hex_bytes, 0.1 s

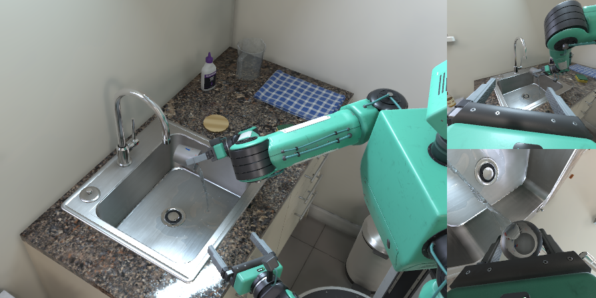R -42 1137 1063, -90 43 -9, -22 -62 -76, 75. L 75 937 606, -49 14 86, 86 20 46, 110. Camera 1207, 4 71 70, 100 -5 0

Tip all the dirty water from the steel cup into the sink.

8067EA8067397BD791674800800800800800800000
